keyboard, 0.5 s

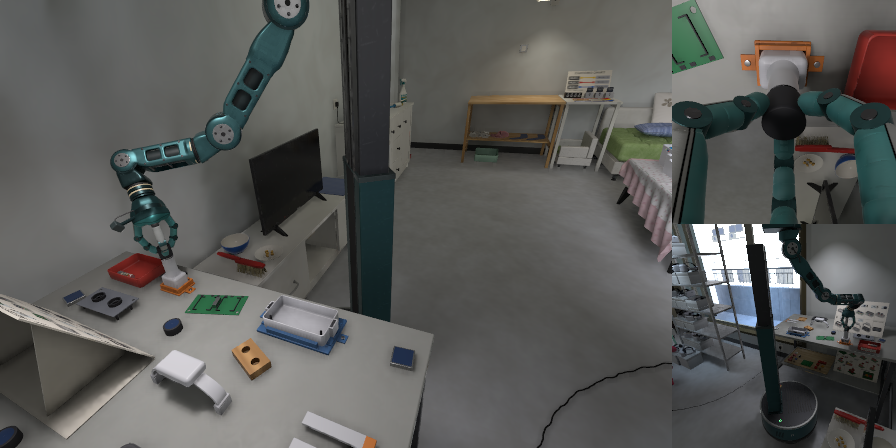R -521 458 768, 0 100 3, -61 -2 79, 29, tips 0 -22 152, 19 11 152, -21 12 151. Base. Camera 601, -3 47 88, 100 6 0

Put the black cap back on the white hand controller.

> w1 e59 x15
